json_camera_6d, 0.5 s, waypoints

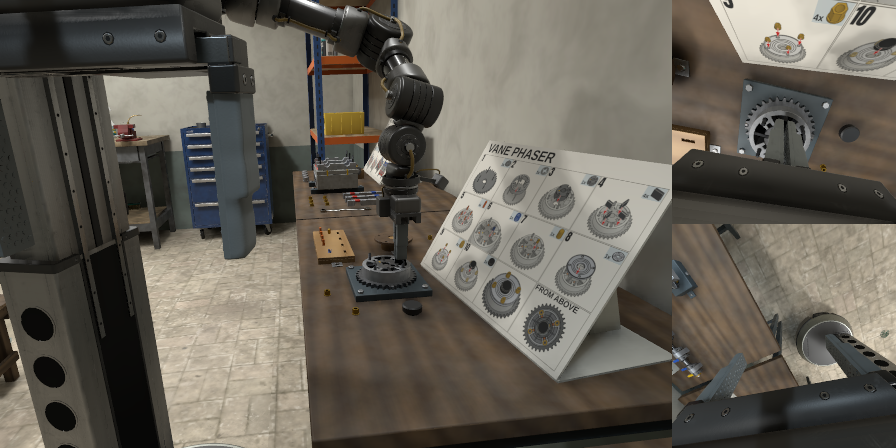R -107 3 209, 3 96 28, -99 0 10, 110. L 127 55 835, 3 96 28, 11 27 -96, 4. Base. Camera 352, -3 -96 -27
{"right": {"position": [-0.107, 0.003, 0.209], "rotation": [-0.100, 0.279, -0.955, -0.995, 0.001, 0.104], "gripper": 0.110}, "left": {"position": [0.127, 0.055, 0.835], "rotation": [0.994, -0.061, 0.092, 0.105, 0.274, -0.956], "gripper": 0.004}, "base": [0.000, 0.000, 0.000]}

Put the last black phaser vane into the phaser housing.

{"right": {"position": [-0.106, 0.002, 0.209], "rotation": [-0.100, 0.279, -0.955, -0.995, 0.001, 0.104], "gripper": 0.110}, "left": {"position": [0.126, 0.063, 0.837], "rotation": [0.994, -0.057, 0.093, 0.105, 0.267, -0.958], "gripper": 0.019}, "base": [0.000, 0.000, -0.001]}
